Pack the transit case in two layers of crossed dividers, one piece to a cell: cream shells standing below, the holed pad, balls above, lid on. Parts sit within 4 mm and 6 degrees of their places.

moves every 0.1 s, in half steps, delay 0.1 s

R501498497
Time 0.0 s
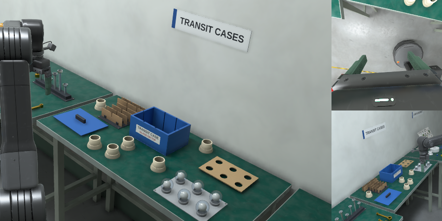C527 R391657589500600500590500456110e406584499

B502501500
B508505500
B516511500
B524517500
B532521500
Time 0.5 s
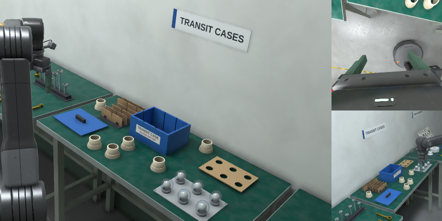C527 R390656594500600500590500456110e405584503

B539526500
B544530500
B549533500
B553535500
B556537499
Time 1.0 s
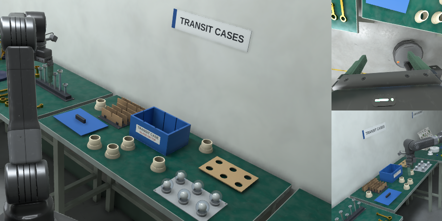C527 R384657621500600500590500456110e400584528

B558538499
B558539500
B557539500
B556537500
B553535500
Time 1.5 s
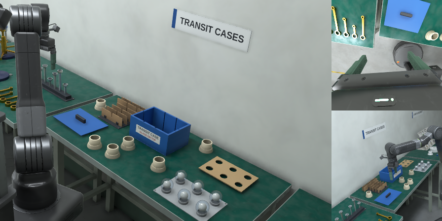C527 R378657658500600500590500456110e393584564

B549533500
B544530500
B538525500
B531521500
B524516500
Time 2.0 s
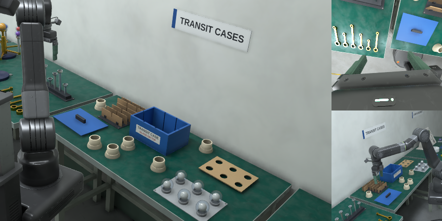C527 R372657686500600500590500456110e388584594

B517511500
B509505500
hold
hold
hold
